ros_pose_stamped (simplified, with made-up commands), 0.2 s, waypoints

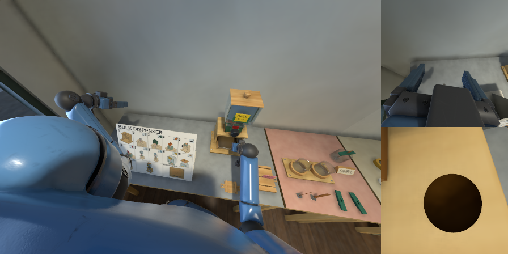R 584 -87 41, 56 15 -81, 25 -97 -1, 2. L 434 600 302, 76 0 -65, 0 -100 0, 94. Base. Camera 99 29 770, 56 23 -79, 39 -92 0
right_pose: {position: {x: 0.5844, y: -0.0869, z: 0.0407}, orientation: {x: -0.944, y: -0.119, z: -0.303, w: 0.042}}
right_gripper: {position: 0.0019}
left_pose: {position: {x: 0.4344, y: 0.6004, z: 0.3021}, orientation: {x: 0.908, y: 0.001, z: 0.420, w: 0.001}}
left_gripper: {position: 0.0936}
base: {forward: 0.0000, left: 0.0000, turn_left: 0.000}

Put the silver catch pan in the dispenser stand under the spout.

right_pose: {position: {x: 0.5845, y: -0.0868, z: 0.0405}, orientation: {x: -0.944, y: -0.119, z: -0.304, w: 0.043}}
right_gripper: {position: 0.0130}
left_pose: {position: {x: 0.4346, y: 0.6003, z: 0.3021}, orientation: {x: 0.908, y: 0.001, z: 0.420, w: 0.001}}
base: {forward: 0.0001, left: 0.0001, turn_left: 0.000}
